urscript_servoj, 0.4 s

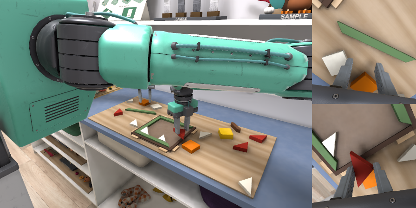R joints 82 55 -105 124 73 -75 5, 446 -238 74, 0 0 -100, 92 -40 0, 35. L joints 76 27 -93 90 -103 81 -81, 602 91 67, 0 0 -100, -56 83 0, 41. Torso joints 667. Base. Camera -138 -569 484, 72 57 -41, 61 -79 -2
servoj([1.4239, 0.9650, -1.8289, 2.1622, 1.2770, -1.3084, 0.0845]) # right
rq_move(175) # right
servoj([1.3278, 0.4712, -1.6160, 1.5786, -1.7908, 1.4150, -1.4192]) # left
rq_move(161) # left
set_torso([0.667])
set_base([0.000, 0.000, 0.0000])

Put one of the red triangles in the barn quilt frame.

servoj([1.3894, 0.7470, -1.7999, 2.1421, 1.2579, -1.3454, 0.4834]) # right
rq_move(196) # right
servoj([1.3438, 0.5921, -1.6292, 1.5810, -1.7620, 1.3879, -1.8492]) # left
set_torso([0.665])
set_base([0.000, 0.000, 0.0001])
